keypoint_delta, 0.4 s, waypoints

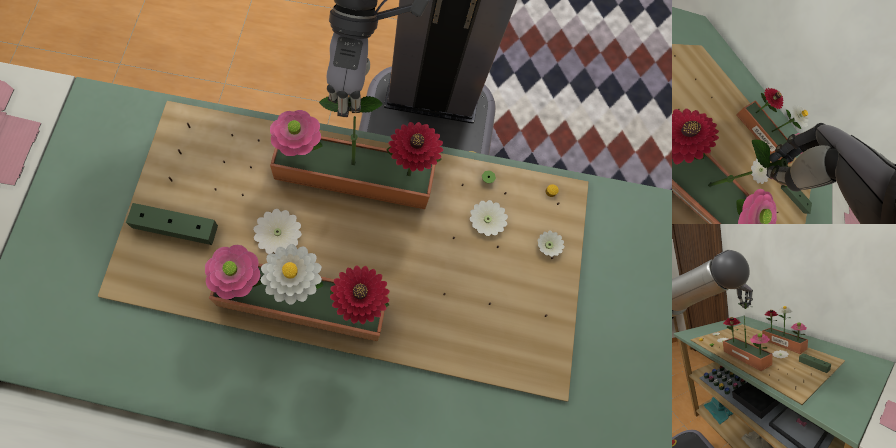R 12 785 462, -1 100 0, -23 0 -97, 4, tips 13 31 105, 20 46 105, 5 49 106, -8 36 48. Base. Camera 1859, -1 95 32, 100 1 0

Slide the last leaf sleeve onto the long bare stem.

R512523510493501483490499493t501509498i499496499m500495497r500499501
